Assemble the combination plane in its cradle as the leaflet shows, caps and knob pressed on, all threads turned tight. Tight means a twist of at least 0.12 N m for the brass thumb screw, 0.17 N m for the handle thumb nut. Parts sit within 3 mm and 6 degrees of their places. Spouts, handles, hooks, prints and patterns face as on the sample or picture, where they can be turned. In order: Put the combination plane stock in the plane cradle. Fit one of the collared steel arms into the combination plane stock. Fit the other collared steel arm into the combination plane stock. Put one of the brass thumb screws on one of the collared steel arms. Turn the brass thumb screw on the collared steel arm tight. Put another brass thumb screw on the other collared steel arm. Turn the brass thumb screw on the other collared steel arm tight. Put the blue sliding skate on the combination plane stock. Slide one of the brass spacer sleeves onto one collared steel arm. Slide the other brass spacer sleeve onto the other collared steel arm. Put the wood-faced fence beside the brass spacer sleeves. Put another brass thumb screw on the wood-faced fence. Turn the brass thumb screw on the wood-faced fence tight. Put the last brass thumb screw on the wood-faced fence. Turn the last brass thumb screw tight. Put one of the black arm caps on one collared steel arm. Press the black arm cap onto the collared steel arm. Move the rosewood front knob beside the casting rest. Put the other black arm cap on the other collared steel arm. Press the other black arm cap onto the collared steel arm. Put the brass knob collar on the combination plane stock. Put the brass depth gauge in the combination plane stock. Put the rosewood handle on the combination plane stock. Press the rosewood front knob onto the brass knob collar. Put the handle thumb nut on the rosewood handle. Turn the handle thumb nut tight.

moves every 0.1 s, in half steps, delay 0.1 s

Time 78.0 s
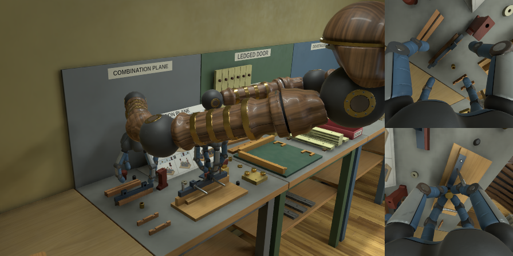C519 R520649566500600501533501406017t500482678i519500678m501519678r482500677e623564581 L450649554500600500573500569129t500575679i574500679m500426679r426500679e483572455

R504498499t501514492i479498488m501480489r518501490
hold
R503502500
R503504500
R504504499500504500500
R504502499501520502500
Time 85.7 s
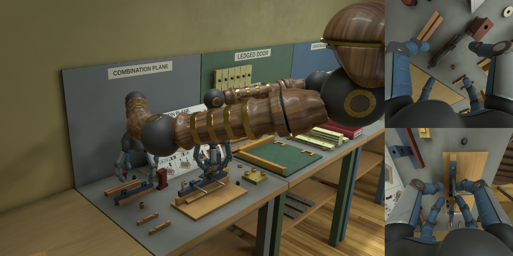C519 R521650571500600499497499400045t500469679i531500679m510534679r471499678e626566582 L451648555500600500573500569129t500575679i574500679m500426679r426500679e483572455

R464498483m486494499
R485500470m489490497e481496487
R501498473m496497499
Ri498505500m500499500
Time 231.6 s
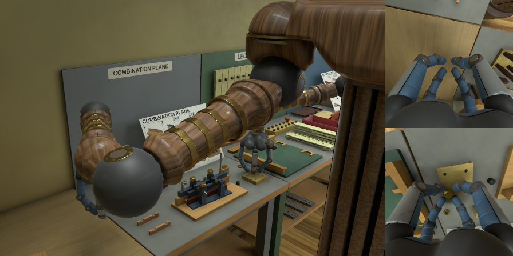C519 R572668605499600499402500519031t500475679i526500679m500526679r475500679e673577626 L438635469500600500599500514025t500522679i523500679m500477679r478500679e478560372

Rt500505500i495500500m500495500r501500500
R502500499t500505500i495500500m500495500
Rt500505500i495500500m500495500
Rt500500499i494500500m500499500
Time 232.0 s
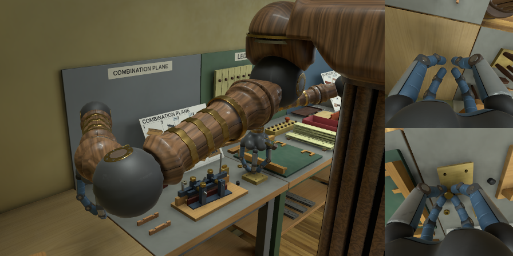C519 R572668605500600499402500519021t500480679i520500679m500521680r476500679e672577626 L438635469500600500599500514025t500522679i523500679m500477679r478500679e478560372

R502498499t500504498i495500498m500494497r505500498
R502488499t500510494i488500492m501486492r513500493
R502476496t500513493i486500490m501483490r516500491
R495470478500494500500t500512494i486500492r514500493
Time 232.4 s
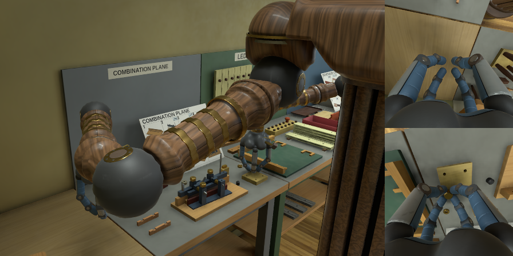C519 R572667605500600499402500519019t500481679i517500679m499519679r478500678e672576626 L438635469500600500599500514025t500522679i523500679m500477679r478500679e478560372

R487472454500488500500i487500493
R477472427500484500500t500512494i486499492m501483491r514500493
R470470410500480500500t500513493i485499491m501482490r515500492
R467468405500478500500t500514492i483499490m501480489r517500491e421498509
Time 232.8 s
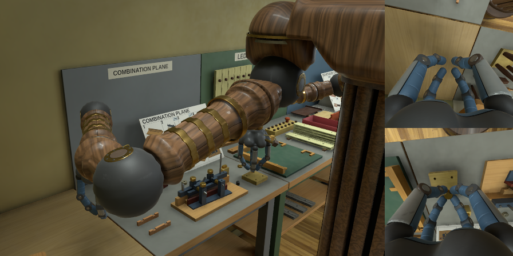C519 R567660592500600499400500509018t500481679i517500678m500519679r479500678e667575627 L438635468500600500599500514025t500522679i523500679m500477679r478500679e478560372

R461466405500478500500t500516491i481499488m500478487r519500489e410494508
R453466411500476500500
R443466417500476500500
R434466425498476501500i481499489
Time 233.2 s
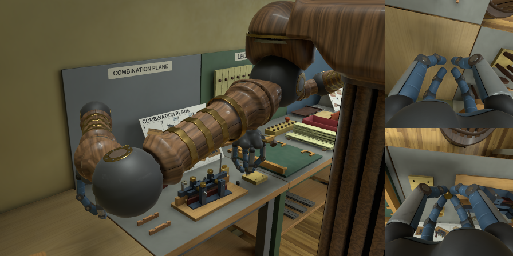C519 R557653572500600500400500491017t500482679i517500678m500519678r480500678e648575629 L438635469500600500599500514025t500522679i523500679m500477679r478500679e478560372

R426464434498478501500e387488488
R420464442500478500500e385480485
R421466447498478501500e395482479
R434478456498482501500
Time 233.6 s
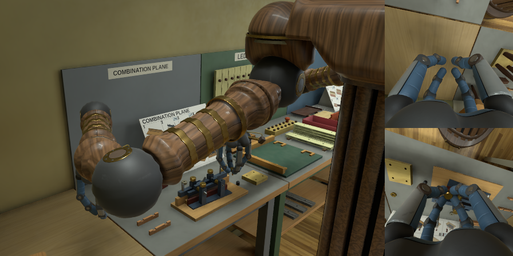C519 R540645558500600500403500474017t500482679i517500678m500519678r480500678e622572626 L438635469500600500599500514025t500522679i523500679m500477679r478500679e478560372

R451490471498486501500
R476504484
R495512497
R503510500501500502500
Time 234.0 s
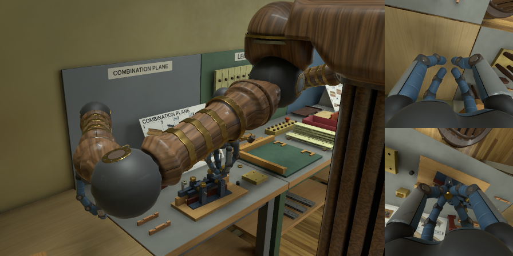C519 R530644552501600499406500466017t500482679i517500678m500519678r480500678e609571622 L438635469500600500599500514025t500522679i523500679m500477679r478500679e478560372

hold
hold
hold
R503498500
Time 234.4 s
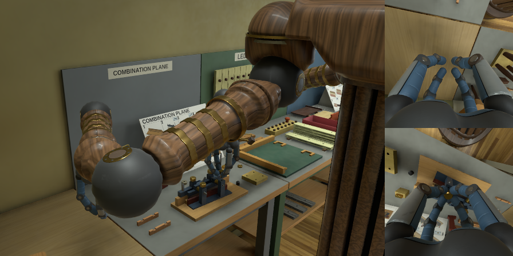C519 R530645552500600500406500466017t500482679i517500678m500519678r480500678e609572621 L438635469500600500599500514025t500522679i523500679m500477679r478500679e478560372

hold
hold
R504502499
R505506496
R505510496499500498500
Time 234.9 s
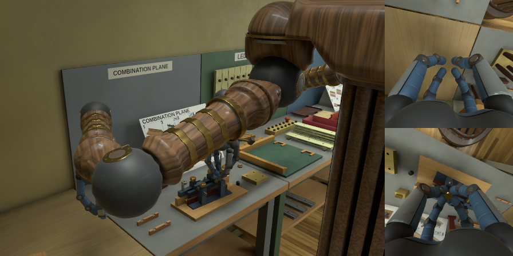C519 R531646552500600500406500466017t500482679i517500678m500519678r480500678e609572621 L438635469500600500599500514025t500522679i523500679m500477679r478500679e478560372

R504510499i482498489m501478487r519499490
R503508500
R503506500
R502506499
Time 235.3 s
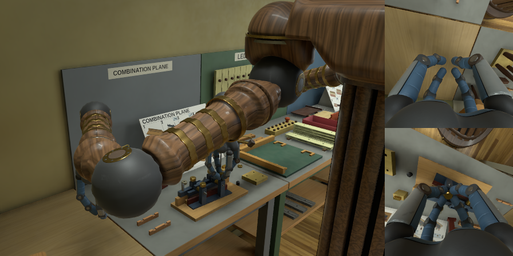C519 R531648552501600499406501466017t500482679i517500678m500519678r480500678e609573621 L438635469500600500599500514025t500522679i523500679m500477679r478500679e478560372

R502504499
hold
Rt500514493i485498492m501481490r515499492
Rt500512494i488498494m501485492r512499494
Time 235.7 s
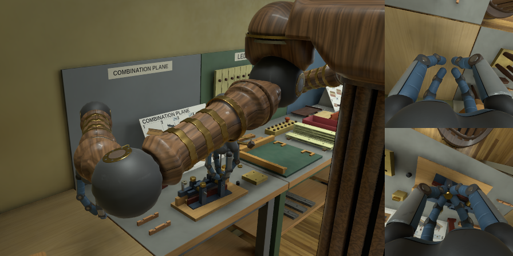C519 R531649552501600499406501466017t500482679i517500678m500518678r480500678e609574621 L438635469500600500599500514025t500522679i523500679m500477679r478500679e478560372

hold
R503500500t500513493
R503502500i487498493
R503502500
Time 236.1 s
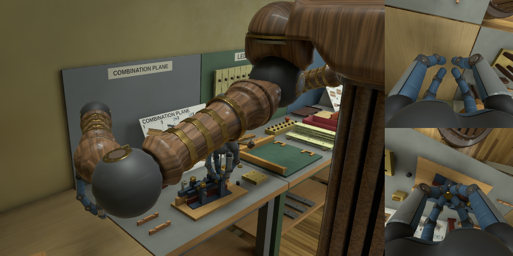C519 R531649552501600499406501466018t500481679i517499678m500519679r480500678e609574621 L438635469500600500599500514025t500522679i523500679m500477679r478500679e478560372

R503502500
R503504500
R500502503500512500500
R498502507500524500500t500515492i485498492m500483491r514499493e497504497
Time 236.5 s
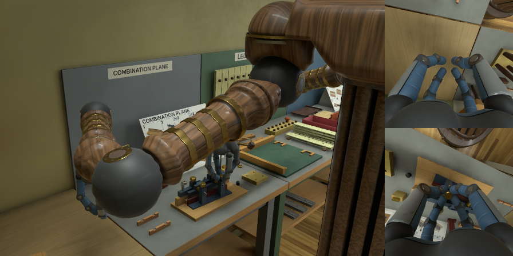C519 R531650552501600499405501467018t500481679i517499678m500518678r480500678e609575621 L438635469500600500599500514025t500522679i523500679m500477679r478500679e478560372

R496502511500532500500t500516491i483499490m499481489r516498491
R496502511500536500500t500518490i481499489m499479488r518498490
R496502511503534500500t500517490i481499488
R498502510503530500500
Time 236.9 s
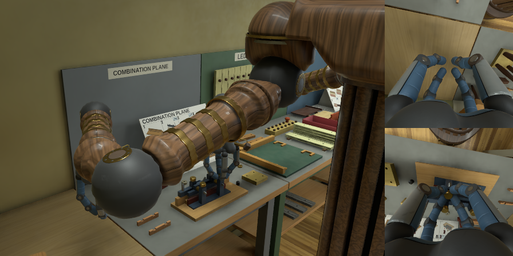C519 R530650554501600499400501491017t500481679i517499678m501518678r480500678e610577620 L438635469500600500599500514025t500522679i523500679m500477679r478500679e478560372

R499502508500518500500r517498490
hold
hold
hold
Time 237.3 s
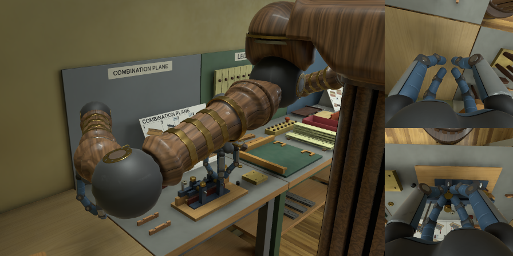C519 R529650555501600499400501501017t500481679i518499678m501518678r480500678e611578620 L438635468500600500599500514025t500522679i523500679m500477679r478500679e478560372

hold
Rt500509495i490500495m499489495r509499496
Rt500500501i499500500m500499500r501500500
Rt500499500i501500500m500501500r499500500
Rt500499500i501500500m500502500r498500500
Rt500499499i501501499m499502500r497500500
Rt500498499i501501499m499503500r497500500
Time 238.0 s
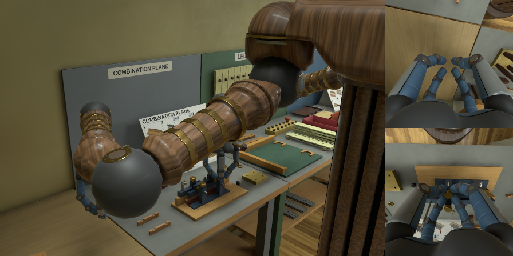C519 R529650555501600499400501501021t500479680i520498679m502519679r480500678e611578620 L438635469500600500599500514025t500522679i523500679m500477679r478500679e478560372

Rt500493499i506501499m499507500r494500500
Rt500494499i507502499
Rt500497500i506502500r497500501
Ri502501501
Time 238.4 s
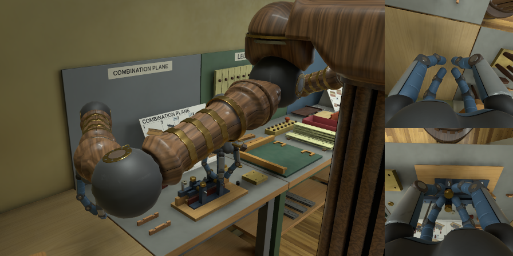C519 R529650555501600499400501502033t500473679i525499678m501525678r474500678e611579620 L438635469500600500599500514025t500522679i523500679m500477679r478500679e478560372

R503500497501496502500
R503500495500490503500
R506500495500490503500
R507498496504494505500
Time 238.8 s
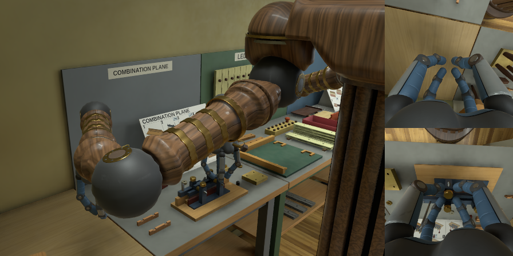C519 R529650555500600499400500498035t500473679i528500679m501527679r473500679e611578620 L438635469500600500599500514025t500522679i523500679m500477679r478500679e478560372

R506496495511500509500
R508494494516504515500
R508492494520504520500e493490501
R509492492522504520500e487488500
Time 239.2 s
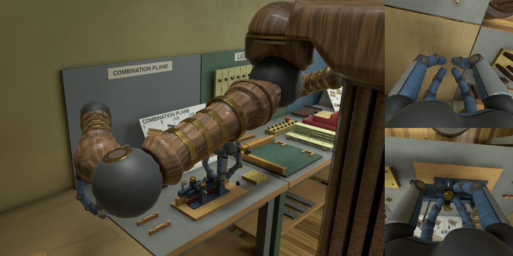C519 R530650554493600506400493497035t500473679i528500679m501527679r473500679e611578620 L438635469500600500599500514025t500522679i523500679m500477679r478500679e478560372

R509494492522504520500e487496498
R509494492522504523500e486500493
R509494492522504523500e482502491
R509494492521504522500e478504490
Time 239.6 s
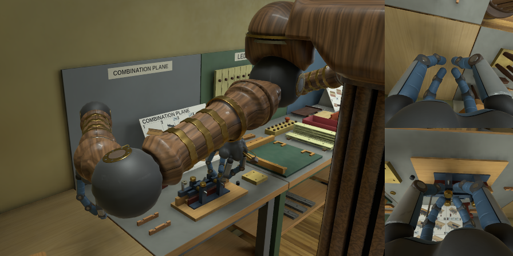C519 R531648553478595523403478497035t500473679i528500679m500527679r473500679e609577620 L438635468500600500599500514025t500522679i523500679m500477679r478500679e478560372

R508494494517504517500e481506490
R507494496510504512500r499500500e485502492
R520498512505502506500
R544500539
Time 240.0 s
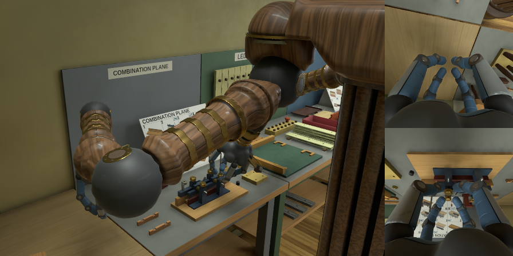C519 R531647552466587535406465497035t500473679i528500679m500527679r473500679e606577618 L438635468500600500599500514025t500522679i523500679m500477679r478500679e478560372

R541500552
R509500545e532476520
R471498512
R444498469
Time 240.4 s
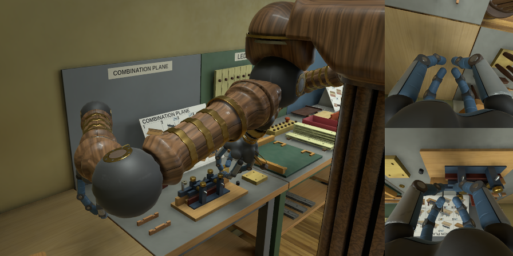C519 R537647562465587536407464497035t500473679i528500679m500527679r472500679e616574624 L439634469500600500599500514025t500522679i523500679m500477679r478500679e478560372

R433500439e411520455
R423498429i508509504e405518447
R445498439i510515506
R487500454t500510496i503505501
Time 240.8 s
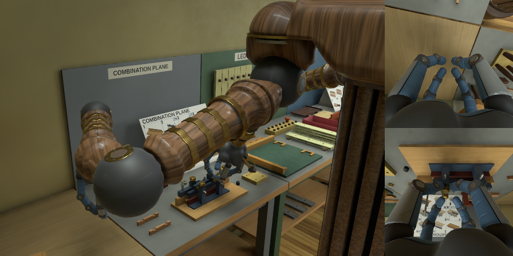C519 R525647552467587536406466496044t500463682i525496678m500527679r472500679e600576615 L438635469500600500599500514025t500522679i523500679m500477679r478500679e478560372

R532502486t500506498i500502500
R565498526t500501499e549494529
R575498554e576480549
R571500565t500499500e587476550
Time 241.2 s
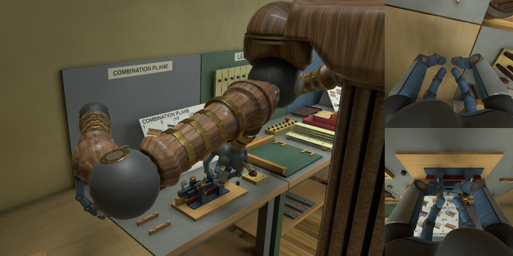C519 R528647549466587537406465497034t500474678i528500679m500527679r472500679e600578615 L438635468500600500599500514025t500522679i523500679m500477679r478500679e477560372

R543500560e569476538
R504498544
R468498512
R444498469
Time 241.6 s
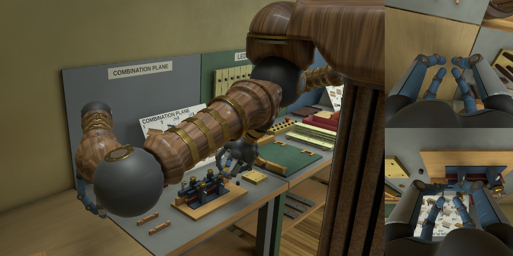C519 R537647561465587536407464496034t500473678i528500679m500527679r472500679e615573624 L439635469500600500599500514025t500522679i523500679m500477679r478500679e478560372

R434498441e411518455
R425498430i508509504e405516447
R443498439501500504500i511518506
R485502452t500510497i503506501
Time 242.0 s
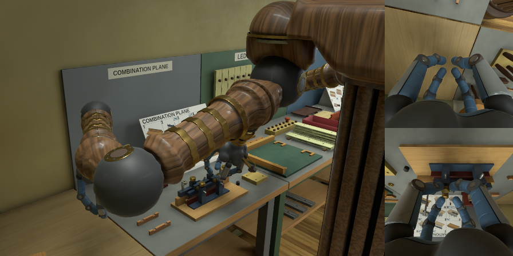C519 R525647552467587536406466496044t500464681i525496678m500527679r472500679e600576616 L438635469500600500599500514025t500522679i523500679m500477679r478500679e478560372

R532502486t500506498i500503500
R566498525t500501500e550496531
R575498554e576480549
R571500568e585472551
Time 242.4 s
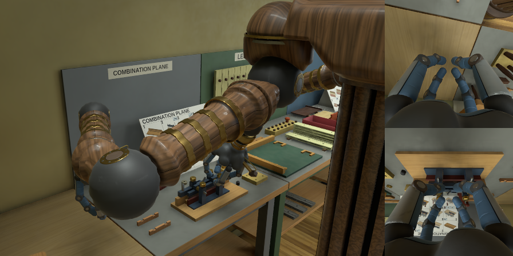C519 R528647548466586537407465496034t500474678i528501679m500527679r472500679e600578615 L438635468500600500599500514025t500522679i523500679m500477679r478500679e477560372

R543500560
R504498544
R468498512
R444500469
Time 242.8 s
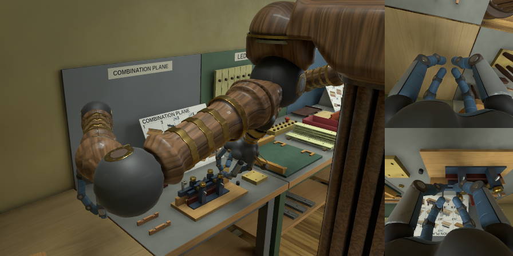C519 R537647562465586536407464496034t500473679i527500679m500527679r472500679e615573624 L438635469500600500599500514025t500522679i523500679m500477679r478500679e478560372

R433498439e410520453
R425496430i509509505e402514447
R443498439i514520508
R484502453i505507502
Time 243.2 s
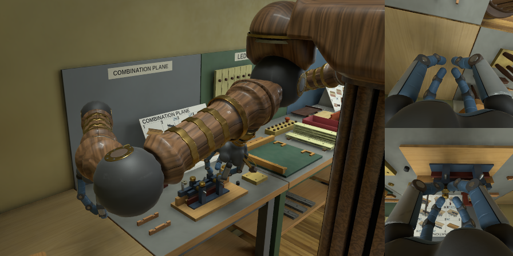C519 R525647552467587537406466496042t500465681i524494677m500527679r472500679e600576616 L439634469500600500599500514025t500522679i523500679m500477679r478500679e478560372

R530502485t500505498i500503500
R565500524t500501500e549496529
R577498553i498499500e577484547
R573498567e588476551
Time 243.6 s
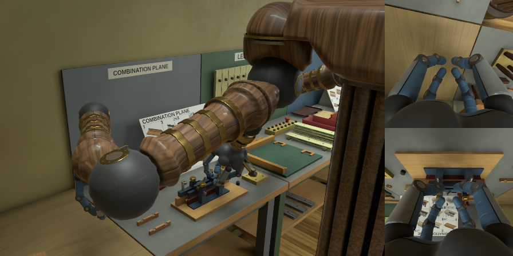C519 R526647547466587537406465496034t500473679i528501679m500527679r472500679e600577615 L438635468500600500599500514025t500522679i523500679m500477679r478500679e477560372

R543498563e571474540
R502500546e532478520
R467500510
R446500467
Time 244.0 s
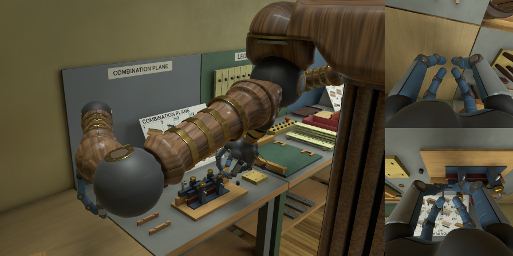C519 R537647562465586536407464496035t500473679i527500679m500527679r472500679e615572624 L439634469500600500599500514025t500522679i523500679m500477679r478500679e478560372

R434498441e413520453
R425496430i510509504e405518447
R443498436i514520508e426518453
R483502452i505509502e461518470
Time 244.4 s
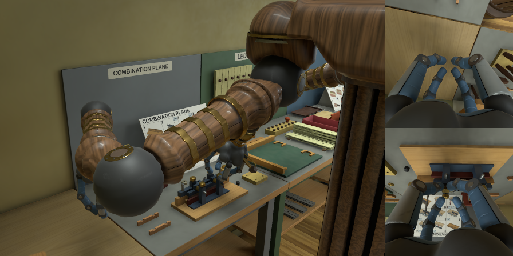C519 R525647552467587537406466496043t500464682i524493677m500527679r472500679e600575616 L439634469500600500599500513025t500522679i523500679m500477679r478500679e478560372

R528502487t500506497i500503500e507510499
R566500525t500501499e552498530
R578498555e578484549
R573498567e588476551
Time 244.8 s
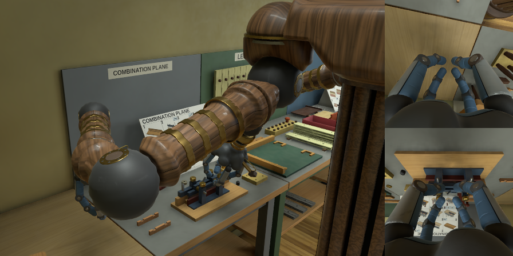C519 R528647548466586537407465496034t500474678i528500679m500527679r472500679e600577615 L438635468500600500599500514025t500522679i523500679m500477679r478500679e477560372

R542498562e569474538
R502500546
R468500512
R446498467
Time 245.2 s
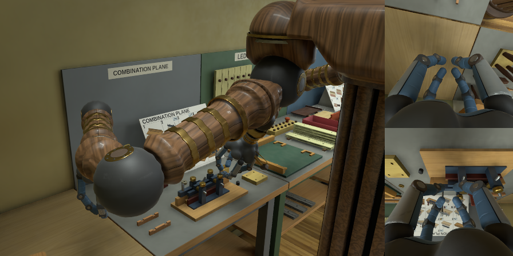C519 R537647562465586536407464496034t500473678i528500679m500527679r472500679e615572624 L439635469500600500599500514025t500522679i523500679m500477679r478500679e478560372

R450498453e432514466
R470496471i508509504
Ri511517507
Ri510519506
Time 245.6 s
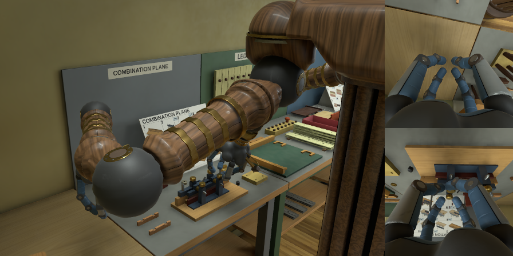C519 R529647555466587536406466496034t500473678i521483674m500527679r472500679e605574619 L438635469500600500599500514025t500522679i523500679m500477679r478500679e478560372

Ri505511502
Rt500501500i500503500
R499500493i497499499
R473500471i496497499
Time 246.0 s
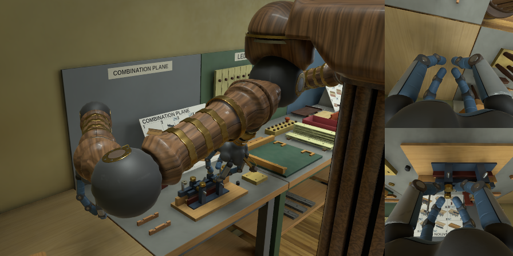C519 R528647556466587536407465496036t500472679i531503680m500527679r472500679e605574619 L438635469500600500599500514025t500522679i523500679m500477679r478500679e478560372

R452498446e432514458
R469498442t500509497e442512463
R501502465t500516495
R546502505t500505498
